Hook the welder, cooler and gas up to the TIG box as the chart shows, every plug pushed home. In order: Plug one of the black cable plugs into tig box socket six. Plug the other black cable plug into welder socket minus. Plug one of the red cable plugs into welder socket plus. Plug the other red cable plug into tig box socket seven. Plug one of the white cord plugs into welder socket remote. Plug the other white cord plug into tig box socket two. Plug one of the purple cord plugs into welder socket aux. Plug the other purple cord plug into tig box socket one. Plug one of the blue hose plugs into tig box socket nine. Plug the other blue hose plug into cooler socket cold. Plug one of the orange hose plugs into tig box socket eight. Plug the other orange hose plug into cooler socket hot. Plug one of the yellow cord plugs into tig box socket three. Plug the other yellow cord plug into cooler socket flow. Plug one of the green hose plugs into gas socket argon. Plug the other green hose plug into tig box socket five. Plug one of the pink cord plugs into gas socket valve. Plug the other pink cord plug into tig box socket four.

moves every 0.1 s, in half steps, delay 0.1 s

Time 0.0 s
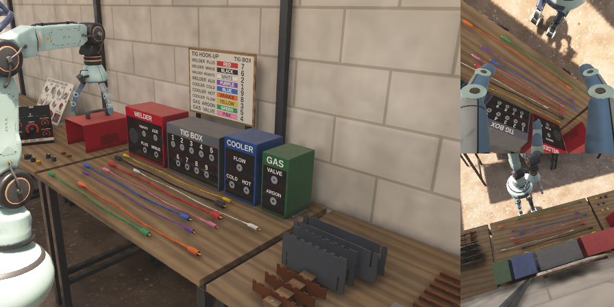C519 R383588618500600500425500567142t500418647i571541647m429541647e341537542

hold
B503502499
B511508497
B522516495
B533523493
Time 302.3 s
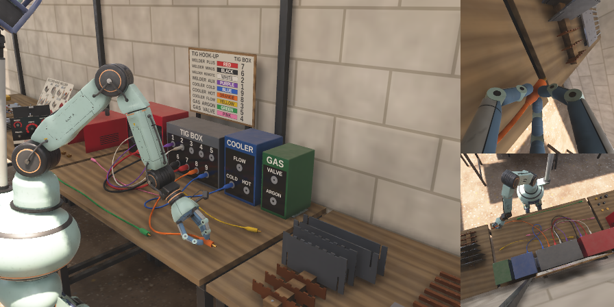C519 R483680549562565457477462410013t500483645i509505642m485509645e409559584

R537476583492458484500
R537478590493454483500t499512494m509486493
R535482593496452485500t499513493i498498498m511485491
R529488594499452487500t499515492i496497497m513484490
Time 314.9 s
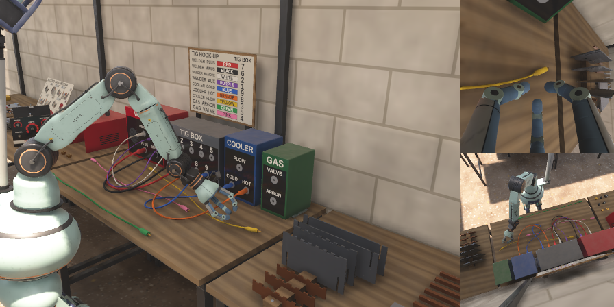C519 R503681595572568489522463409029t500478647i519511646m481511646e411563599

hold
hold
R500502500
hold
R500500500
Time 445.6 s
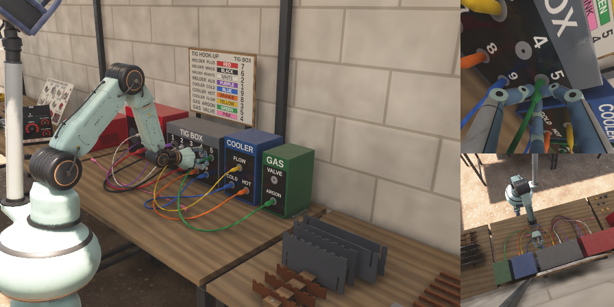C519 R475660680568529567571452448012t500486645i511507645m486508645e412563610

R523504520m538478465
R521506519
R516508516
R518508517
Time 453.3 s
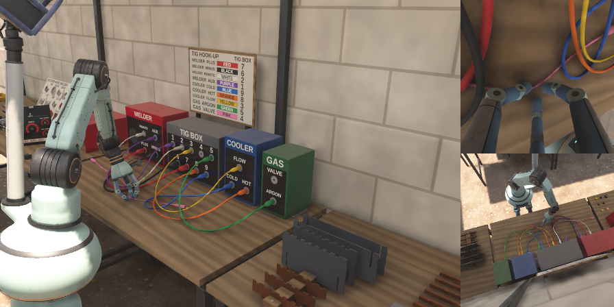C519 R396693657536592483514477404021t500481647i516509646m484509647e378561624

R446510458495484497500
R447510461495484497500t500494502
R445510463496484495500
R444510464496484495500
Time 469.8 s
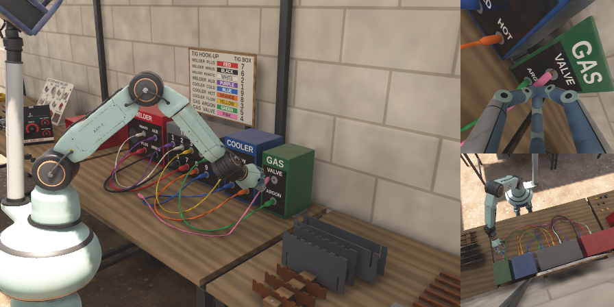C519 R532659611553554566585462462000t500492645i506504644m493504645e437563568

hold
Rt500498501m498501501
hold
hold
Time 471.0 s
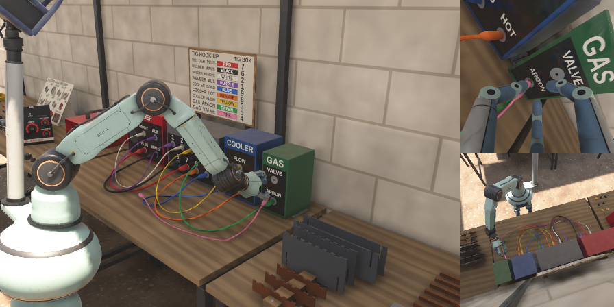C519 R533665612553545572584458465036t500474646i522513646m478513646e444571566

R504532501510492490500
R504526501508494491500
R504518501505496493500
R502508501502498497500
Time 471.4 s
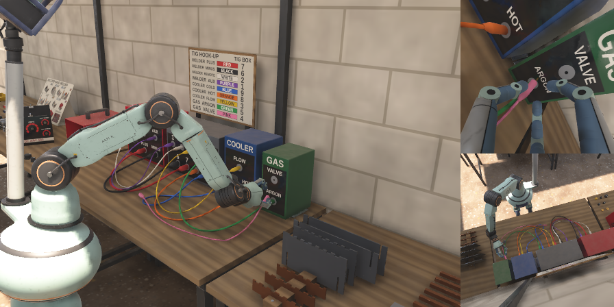C519 R534672612551535578582454467036t500474646i523513646m477513646e449580565

hold
hold
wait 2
R500504500
R500510500500498500500
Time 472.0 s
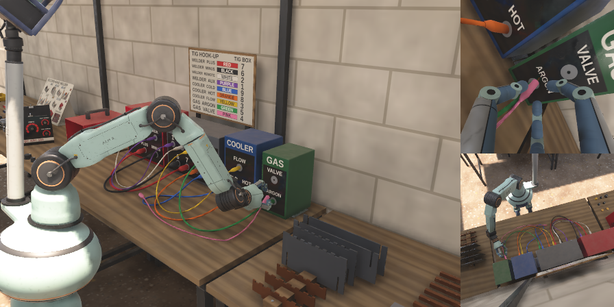C519 R534673612551534579582453467036t500474646i523513646m477513646e450582565

R501514503
R501518503503500499500
R501520503
R503518502501498498500
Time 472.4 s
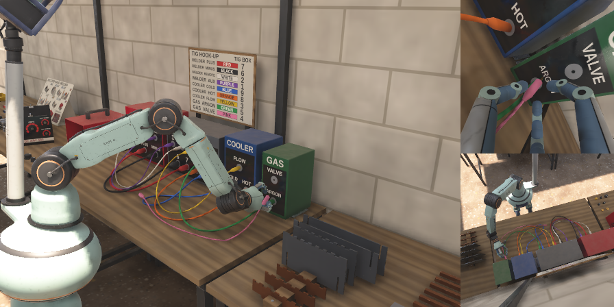C519 R534676613551533580582453467036t500474646i523513646m477513646e452584565

R503514502
R500510500
R499504502
hold
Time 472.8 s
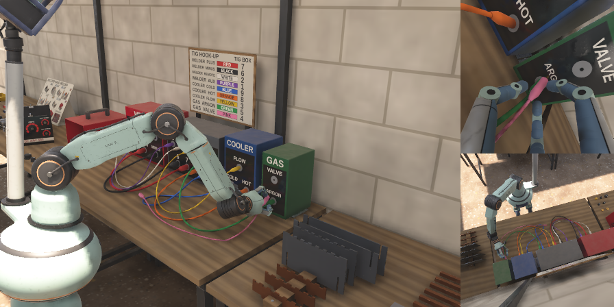C519 R535679613550532580582453468036t500474646i523513646m477513646e453588565

hold
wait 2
Rt500512500i491495500m510495500
hold
Rt500512500i490494500m510494500
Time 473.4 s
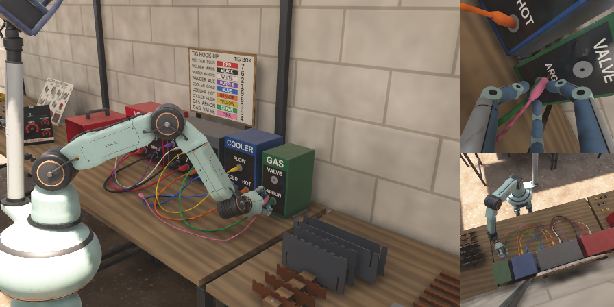C519 R535679613550532580582453468028t500479647i520511647m481511647e453588565

Rt500505500m504497500
Rt500499500i496498500m499500500
Rt500499499i496498500m499500499
Rt500507497i495497497m508495496
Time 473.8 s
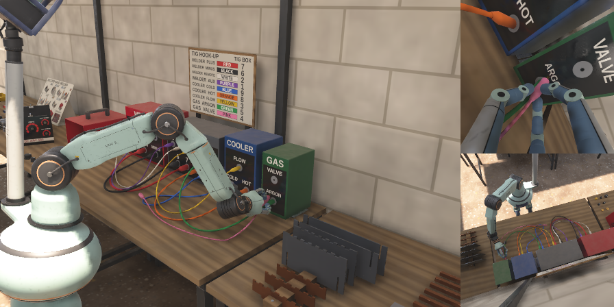C519 R535679613550532580582453468015t500485647i512507647m485509647e453588565

Rt500512495i490494493m514492493
Ri490494493
Rm512492494
Rt500510495i489495494m512490493
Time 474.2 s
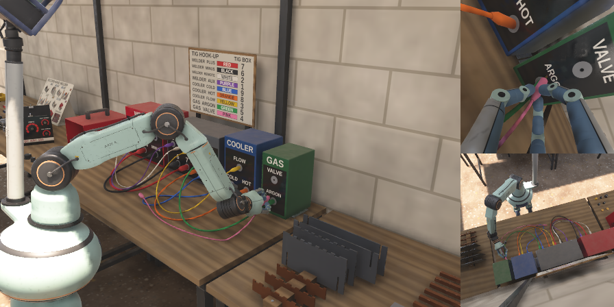C519 R535679613550532580582453468011t500487646i510505645m488509646e453588565

Rt500509496i491496496m511491494
R500500500t500511495i489496495m512490493
R500496500t500512494i488495493m514489491
R498490496t500511495i490496495m512489493
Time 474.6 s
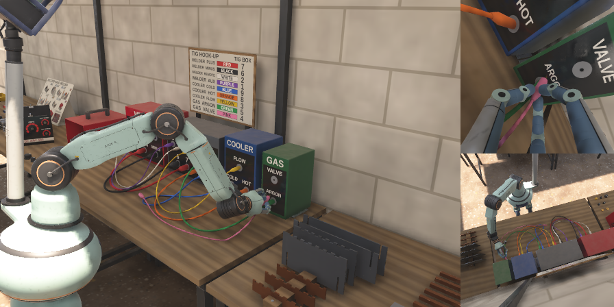C519 R535679613550532580582453468010t500487646i510505645m488509646e453588565

R495478494t500509496i492497496m511490493
R491468492
R491462492i493497497
R493468493t500510495
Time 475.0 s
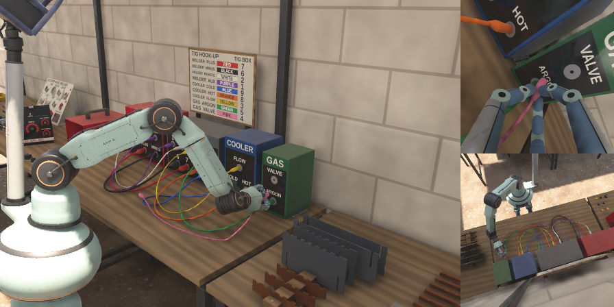C519 R533674612550532580582453468010t500487647i509505645m487509647e451583564

hold
hold
hold
hold
Ri494498497m511489493
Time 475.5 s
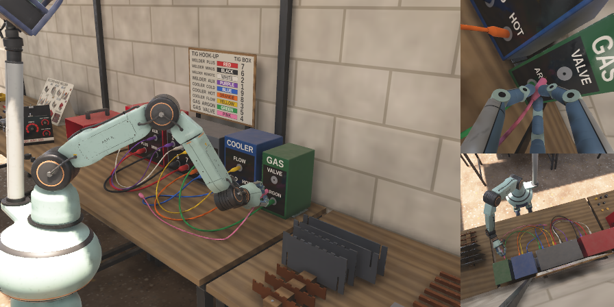C519 R533671611550532580582453468010t500487647i509505645m487509647e450580563

hold
hold
hold
R500490500499504502500
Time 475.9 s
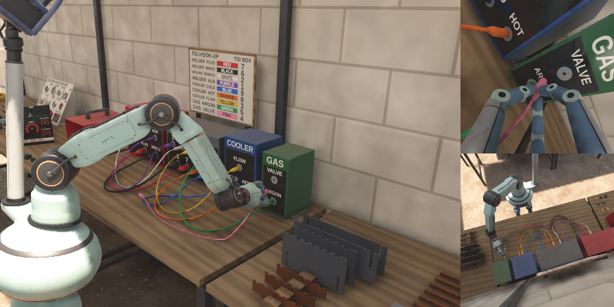C519 R533671611550532580582453468010t500487647i509505645m487508647e450580563

R501482503495510504500
R499472504492516504500
R499466504491520506500
R501464506490520508500i495499498m512489492
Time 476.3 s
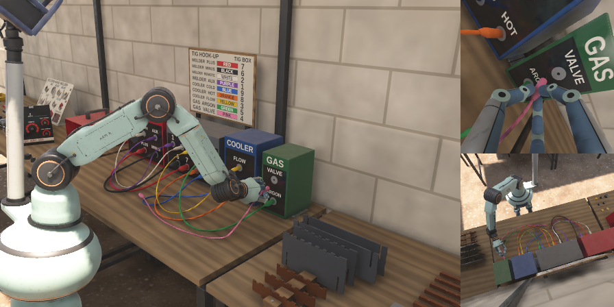C519 R533666611556537574580454462010t500487647i509505645m487508647e446575565

R499466504489520509500
R499472504493516507500
R499482502495512504500
R500492500
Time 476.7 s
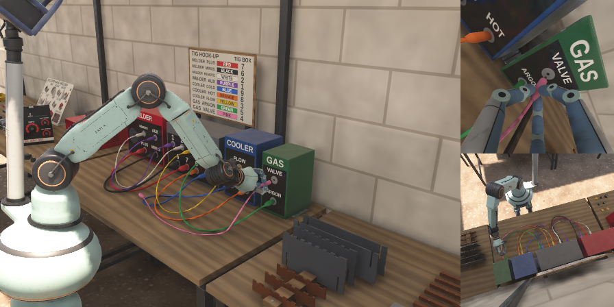C519 R533660612563544564577455455010t500487647i509506645m487508647e439565569

hold
hold
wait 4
R507500507500498500500
R513502513499496502500
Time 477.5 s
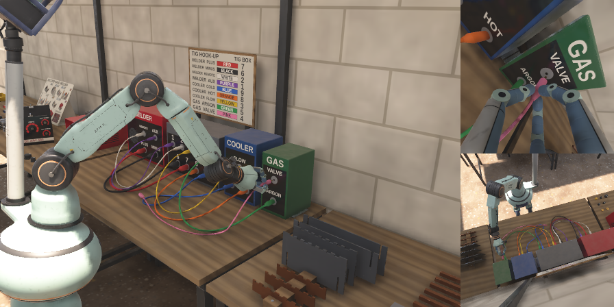C519 R533659612564545562577455454010t500487647i509506645m487508647e437563570

R511504512
R508504506t500511494m512488492
R508502503
R506500502
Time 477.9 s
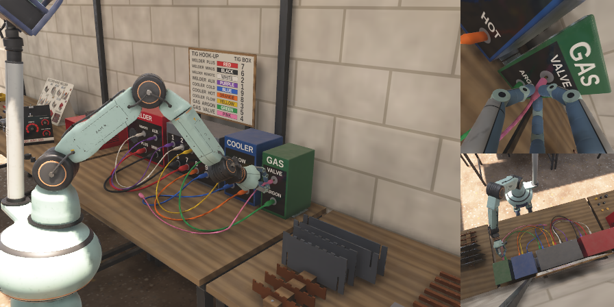C519 R535660614562546563578456455010t500487647i509506645m487508647e439565570

R503502502
hold
Rt500512494i495498498m513487491
Rt500513493i494497497m515487489
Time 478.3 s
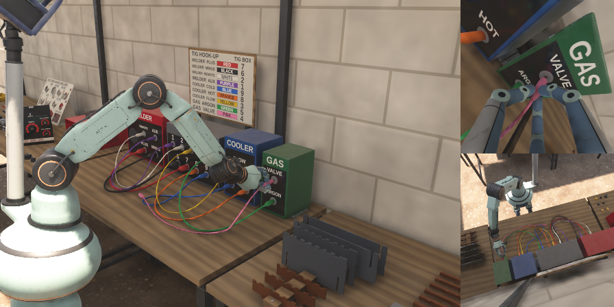C519 R536660614563546563578456455010t500487646i509506645m487508647e439566571

Rt500514492i492496496m516486488
Rt500515492m517485488
R502500501500500500500
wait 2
R504498505498502503500
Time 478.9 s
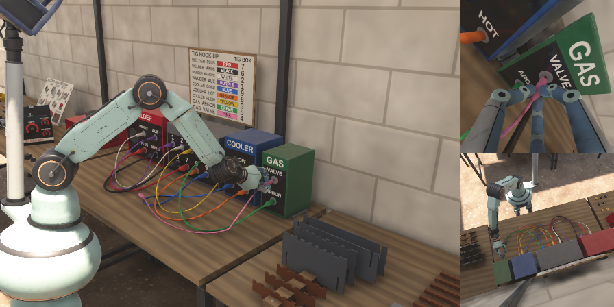C519 R536660614563545563578455455010t500487646i509506645m487508646e439566571

R508494510494504505500
R511494512494502505500
R514498515
R512500511
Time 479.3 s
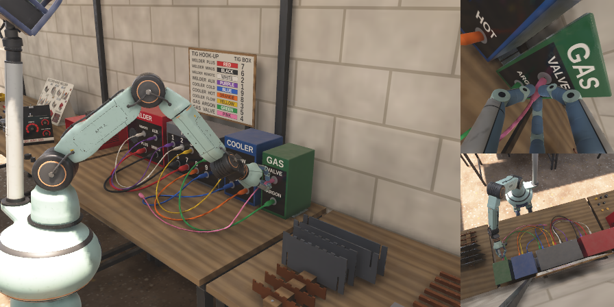C519 R537659616562549561578457455009t500487646i509505645m487508646e438565571

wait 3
Ri493497497m518486487
hold
hold
R504500505t500508496i496498498m509493494
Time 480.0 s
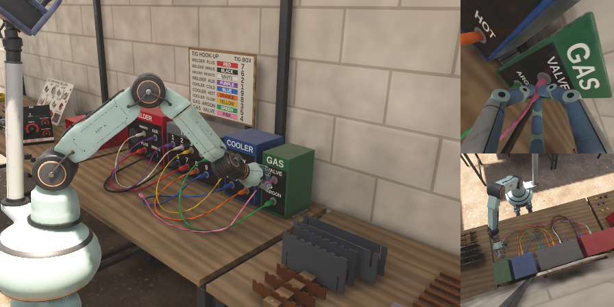C519 R537659616562550561578457456009t500487646i509505645m487507646e438565572

R502500501t500500499i499500500m500500501
R502500501t500498500i502501500m498501500
R502500501501500498500t500496500i504502500m496502500
R502504501508500491500t500494500i507504500m495503499
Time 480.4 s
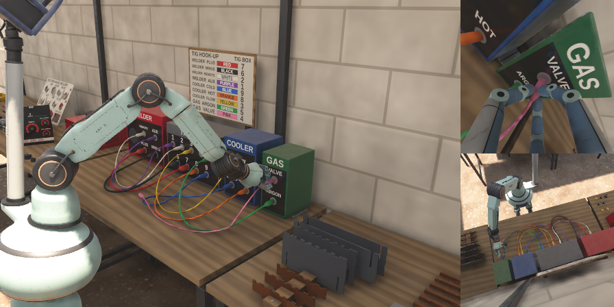C519 R537659616562549561578457456012t500485646i509505645m485509647e438565571

R502510501517500482500t500493500i507504501
R502510501522500479500t500496500i506503502m499501500
R503510499521502480500
R501506498511502488500i502501501
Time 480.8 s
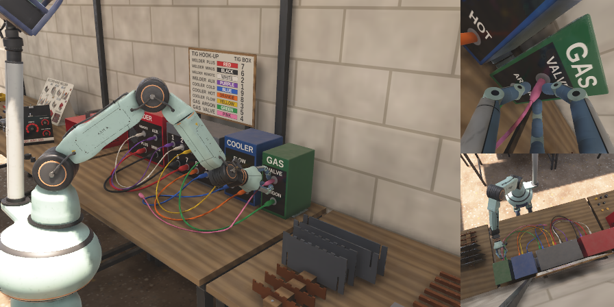C519 R538660616566536566574454451025t500479646i516509646m481511646e442569571

R500502500503500495500
hold
hold
hold
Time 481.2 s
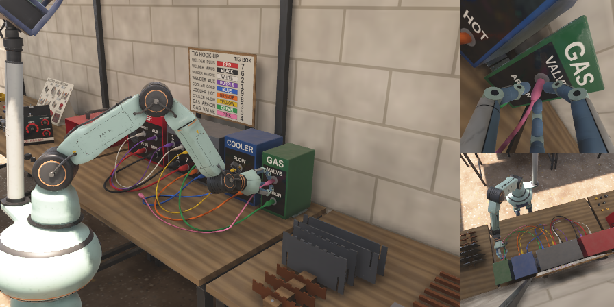C519 R538660616568529567571452448026t500478646i518510647m482511647e443572571

R498500499t500505500i496498500m504498500
R496502499
Rt500505500i496498500m504497500
Rt500505500i496497500m504497500
Rt500505500i496497500m504497500
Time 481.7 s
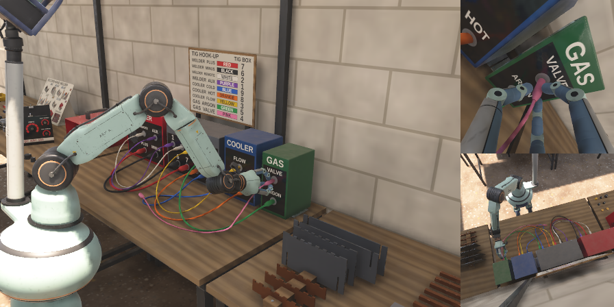C519 R537661616568529567571452448018t500483646i515508647m485509647e443572571

Rt500505500i495497500m505498500
R502498501t500506497i491495495m509495495
R502498504t500519488i475486481m525486481
R505500506t500530478i464479465m537479465
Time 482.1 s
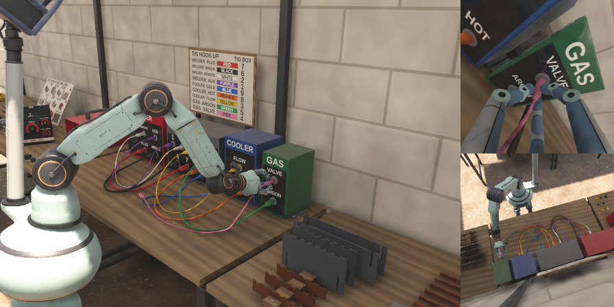C519 R537661616568529567571452448013t500486647i512507647m487507648e443572571

R509502508t500533475i462479461m539478461
R511502512t500532476i463479463
R515504517t500531477
R516504518i464479464
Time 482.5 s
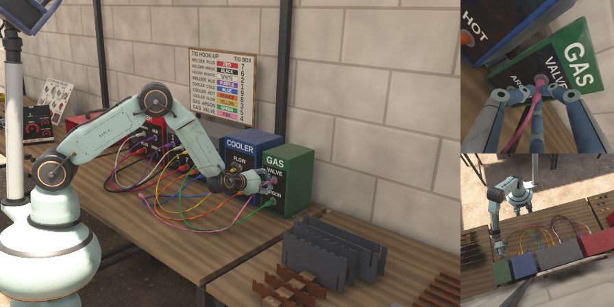C519 R538660617568529567571452448009t500488645i510506645m488506646e444572571

R516504518i463479463
R514504515
R516506516
hold
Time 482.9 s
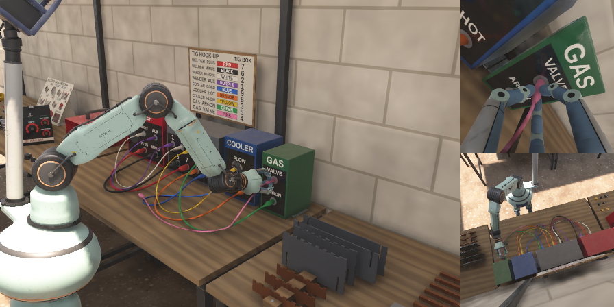C519 R539660618569529567571452448009t500488645i510506645m488506646e444573572

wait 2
R509504508
R502500501t500524484i470483475m531483474
R502500501t500509495i488493493m512493493
R502500501t500499500i501500500m499500500
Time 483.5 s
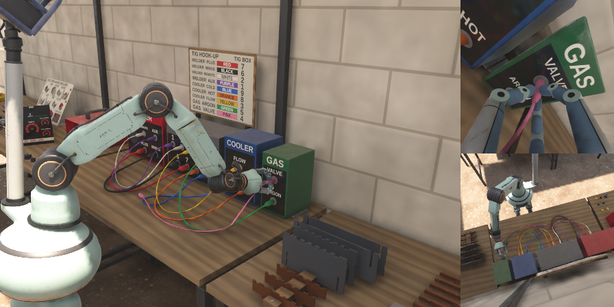C519 R539660617568529567571452448009t500488645i510506645m488506646e444572572

Rt500497500i502502500m498501500
Rt500496500i504502500m496502500
Rt500491500i509505500m493505500
Rt500491501i510506501m493505500
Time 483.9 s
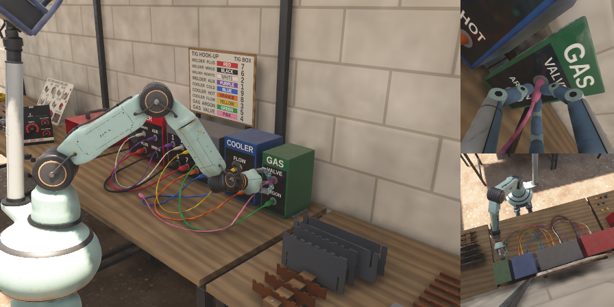C519 R539660617568529567571452448015t500484646i513507645m485507646e444572572

Rt500494501i506504501m496504500
hold
R498500499
R496498495
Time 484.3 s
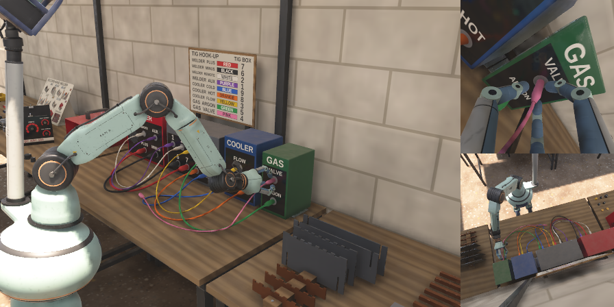C519 R539660617568529567571452448032t500476646i521512646m479512646e444572572

R481490482
R462480467
R433474457499494502500
R407474459497484505500
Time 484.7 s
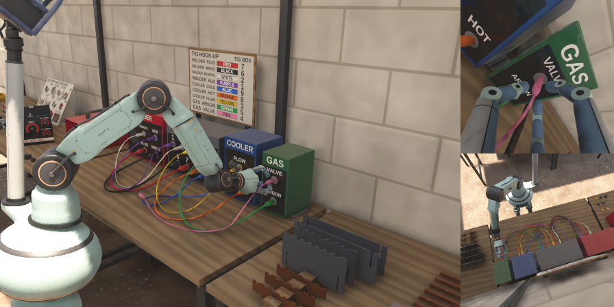C519 R534658614568529567571452448032t500476647i521512646m479512646e441568570

R393488483493472507500
R386506512489462509500m499500500
R386518529486456510500t500507498i492495497m507495497
R389522535484454509500t500502500i499499500m501499500
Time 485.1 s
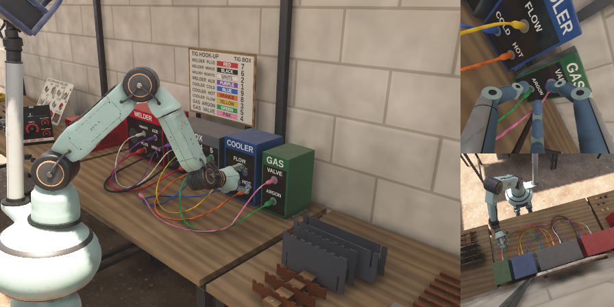C519 R512656610554536576581453465032t500476647i521512646m479512646e434558565

R388522537484454509500t500509496i489494495m511494495
R386522539483452508500t500498501i503502502m498501502
R386524539484452506500
R389524538482454505500
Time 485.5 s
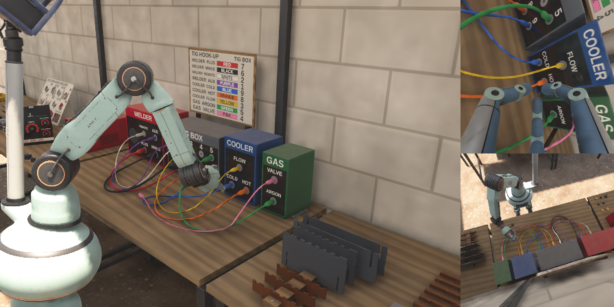C519 R486661618524548584590456499017t500482644i514508644m486508644e429554567

R388524537482454502500
R388522537482454502500m499501500
R386522539483454500500
R388524540482454498500
